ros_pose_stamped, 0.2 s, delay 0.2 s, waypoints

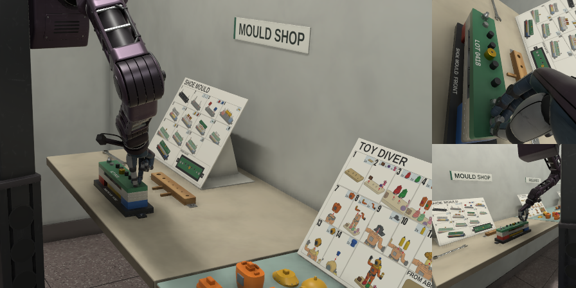R 196 -156 87, -1 0 -100, 77 64 0, 5, tips 10 27 105, 20 44 104, 5 47 105, -8 34 49, -18 34 44. Base. Camera -674 -1326 594, 68 68 -27, 72 -70 4
pose: {position: {x: 0.1962, y: -0.1560, z: 0.0865}, orientation: {x: -0.424, y: -0.906, z: 0.002, w: 0.002}}
gripper: {position: 0.0055}
thumb: {thumb_x: 0.0102, thumb_y: 0.0271, thumb_z: 0.1049}
index: {index_x: 0.0201, index_y: 0.0438, index_z: 0.1045}
middle: {middle_x: 0.0046, middle_y: 0.0466, middle_z: 0.1053}
ring: {ring_x: -0.0081, ring_y: 0.0339, ring_z: 0.0487}
little: {little_x: -0.0179, little_y: 0.0338, little_z: 0.0438}
base: {forward: 0.0000, left: 0.0000, turn_left: 0.000}

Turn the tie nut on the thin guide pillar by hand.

pose: {position: {x: 0.1962, y: -0.1560, z: 0.0865}, orientation: {x: -0.764, y: -0.645, z: 0.000, w: -0.002}}
gripper: {position: 0.0000}
thumb: {thumb_x: 0.0153, thumb_y: 0.0411, thumb_z: 0.0999}
index: {index_x: 0.0193, index_y: 0.0411, index_z: 0.1034}
middle: {middle_x: 0.0046, middle_y: 0.0417, middle_z: 0.1032}
ring: {ring_x: -0.0082, ring_y: 0.0347, ring_z: 0.0479}
little: {little_x: -0.0178, little_y: 0.0348, little_z: 0.0429}
base: {forward: -0.0001, left: 0.0004, turn_left: 0.000}
